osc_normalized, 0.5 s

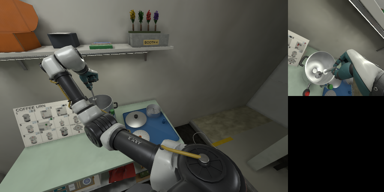R 637 -206 454, 0 0 -100, 78 -63 0, 0, tips 15 37 124, 16 56 125, 7 45 63, -10 42 56, -22 42 51. Base. Head -46 35. Camera 62 -66 747, 56 -59 -58, -72 -69 1

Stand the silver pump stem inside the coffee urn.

[0.140, -0.074, -0.470, 0.000, 0.000, 0.000, 1.00, 0.000, 0.000, 0.000, 0.000, 0.000, 0.000, 0.000, 0.000, 0.000, 0.000, 0.000, 0.000, 0.000, 0.000, 0.000, 0.000, 0.000, 0.000, 0.000, 0.000]
